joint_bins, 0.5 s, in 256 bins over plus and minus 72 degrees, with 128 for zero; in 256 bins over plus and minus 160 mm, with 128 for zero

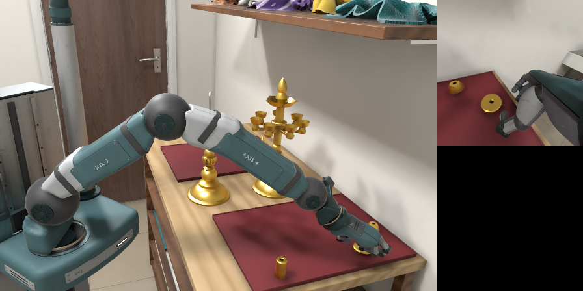R joints -30 46 79 9 44, 683 404 43, 3 50 -87, 100 -6 0, 33, tips 16 14 109, 15 80 110, 6 44 74. Torso joints 472. Base. Camera 747 -414 619, -47 79 -39, 85 52 3

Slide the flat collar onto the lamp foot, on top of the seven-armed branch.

124 139 116 129 128 88 128 128 128 128 128 128 128 128 128 128 128 128 128
